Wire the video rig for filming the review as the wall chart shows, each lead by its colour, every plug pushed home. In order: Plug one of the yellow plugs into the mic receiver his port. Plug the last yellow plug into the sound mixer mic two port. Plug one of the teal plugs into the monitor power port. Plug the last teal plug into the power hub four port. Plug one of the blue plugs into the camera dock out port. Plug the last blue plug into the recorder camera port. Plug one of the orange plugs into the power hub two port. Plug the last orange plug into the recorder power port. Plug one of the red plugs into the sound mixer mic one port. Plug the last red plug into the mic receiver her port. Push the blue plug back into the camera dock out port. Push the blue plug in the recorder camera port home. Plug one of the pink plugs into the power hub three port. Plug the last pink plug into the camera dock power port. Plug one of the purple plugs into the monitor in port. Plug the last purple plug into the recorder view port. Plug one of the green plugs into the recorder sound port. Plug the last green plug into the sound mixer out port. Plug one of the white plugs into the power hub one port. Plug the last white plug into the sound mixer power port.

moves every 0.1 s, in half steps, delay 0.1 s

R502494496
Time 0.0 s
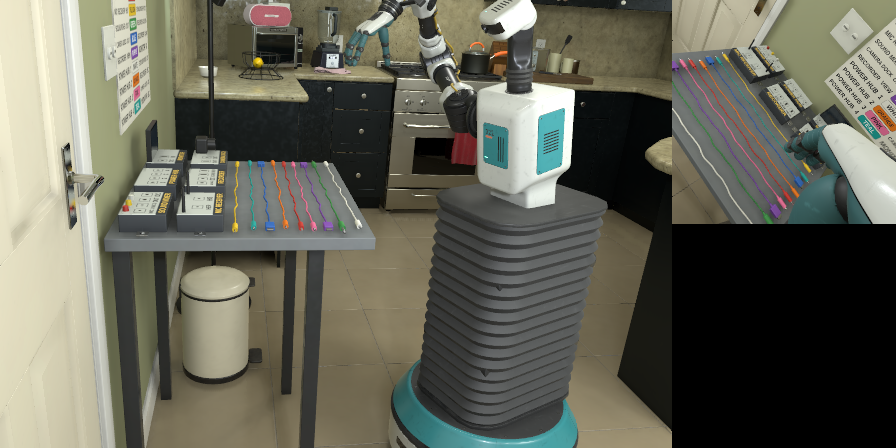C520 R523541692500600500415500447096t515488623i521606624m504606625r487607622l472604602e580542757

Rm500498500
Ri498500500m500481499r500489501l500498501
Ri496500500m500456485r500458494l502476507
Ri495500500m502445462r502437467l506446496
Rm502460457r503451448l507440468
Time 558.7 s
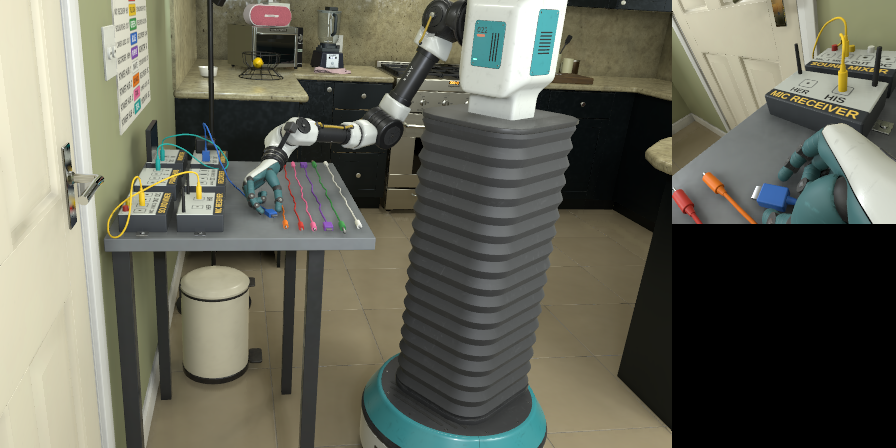C520 R464621598538568437414500448017t515524625i515570625m507543574r490540566l479539560e535585684

hold
R503502500
hold
Ri499499500
hold
Rt499505500i500495500
hold
Rt499506500i500494500
Rt499505500i500494500
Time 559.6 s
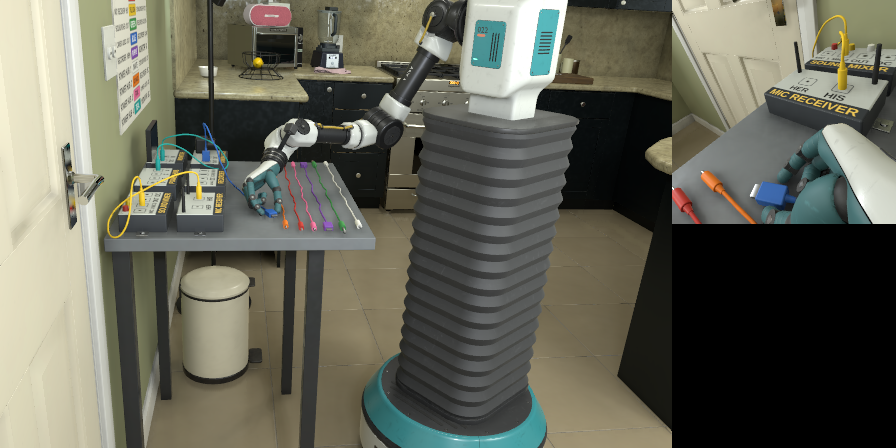C520 R464622598538568437414500448013t516528625i515567626m507543574r490540566l479539560e535585684

Rt498505500i500494500
Rt499501499i500497499
Rt500513496i502487496m500500499r500500499l500500499
Rt501524490i504476490m500500497r500500497l501500497
R503502500t502533485i505469485
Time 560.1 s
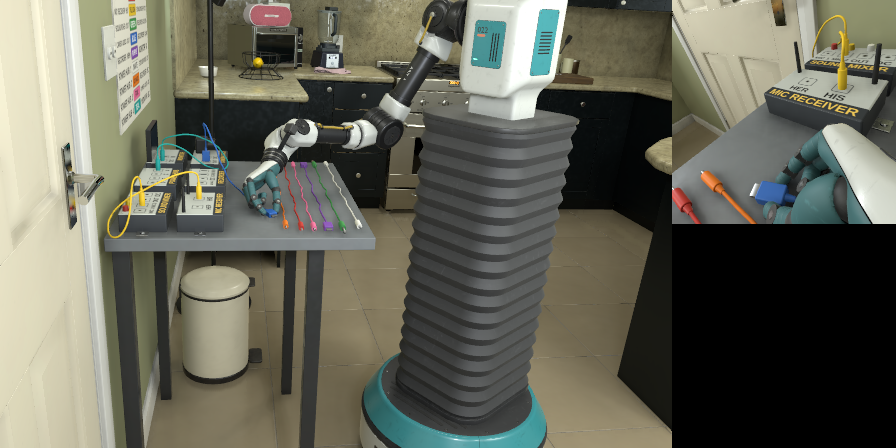C520 R464622598538568437414500448007t517531624i516562626m507543574r490540565l478539559e535585684

Rt502532486m500500497r500500497l501500497
Ri505469485m500500497r500500497l501500498
Rt502530487m500500497l500500498
R503498500m500500497r500500497l500500498
R503496500
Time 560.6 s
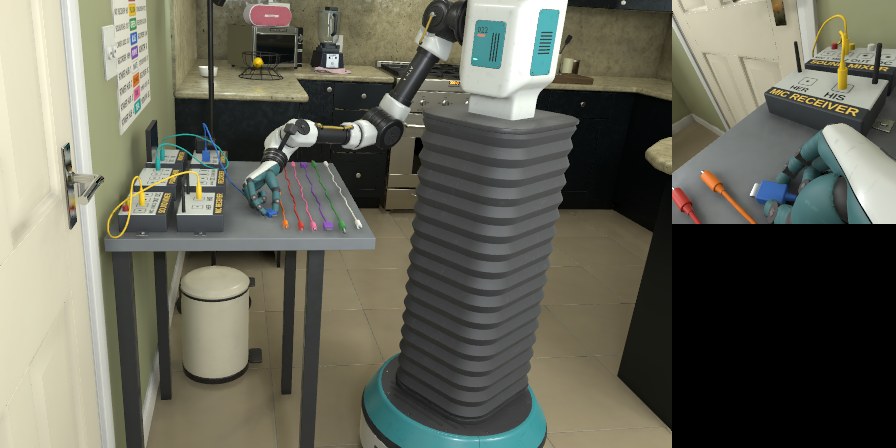C520 R464622598538568437414500448005t516532624i516562625m507543568r490540560l479539555e535585684

R503492500m500500497r500501497l500501498
R503486500t502528488i505472487m500500497l500501498
R503482500t501520493i503480492m500500497r500501498l500501498
R503478500t500514496i502485495m500500497r500501498l500501498
R502482499t501514496m500501498
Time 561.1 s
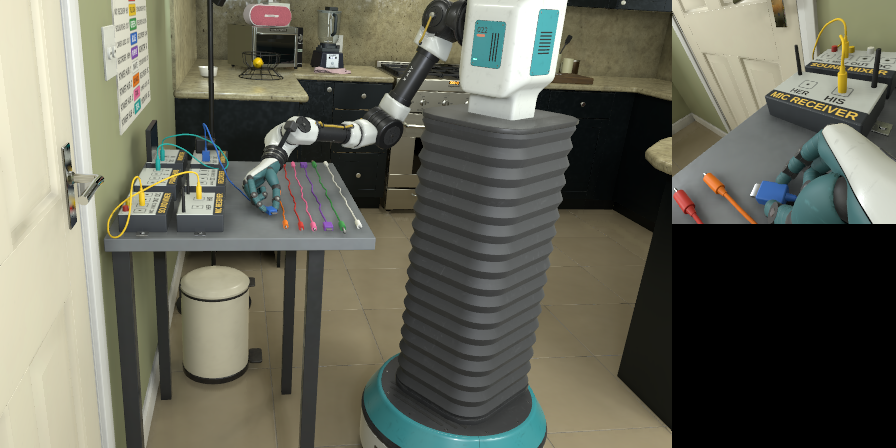C520 R464620598538568437414500448006t516532624i515562625m507544564r490541557l478541552e535585684

R502488499r499502499l500501499
Rm500501499
hold
hold
R498472504507502502500
R492446509515502506500
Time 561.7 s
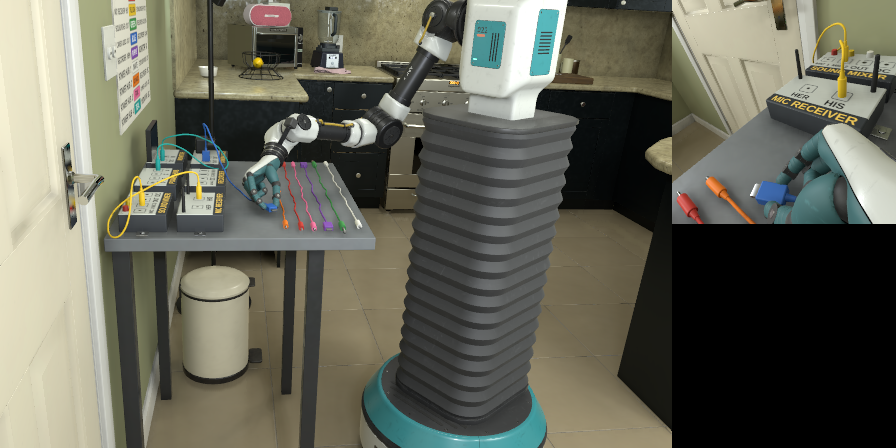C520 R464618598538568437414500448007t516531624i515562625m507545562r490543556l478542551e535585684

R484420512524504512500t502517494i503484494
R481412514530504513500t502520493i504481493
R474412519534504515500t502523491i504478491
R470420523536504515500t502526490i504475489
R465434527536506515500t503528488i504472487
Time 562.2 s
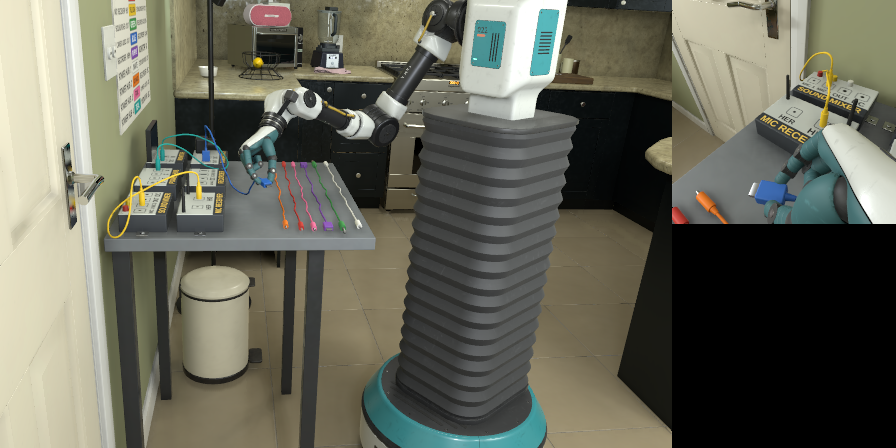C520 R459602602530582451413503451007t516532624i517562625m507545562r490543556l478542551e531583682

R463450528536506515500t504531487i506470486
R462464529538504517500t504531486
R460472530539504515500
R460478533539506515500t503528487i506471486
R461482532538506517500
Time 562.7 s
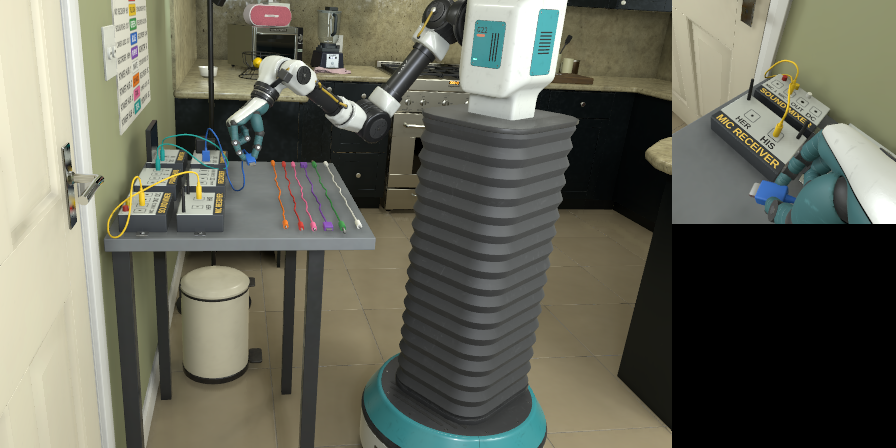C520 R449591610516596479410505457003t517535623i516561625m507545562r490543556l478542551e524578671

R460482533538504517500
R460482533538504517500
R460480533538506517500t500527488
R460482533538506517500
R459482531538504517500
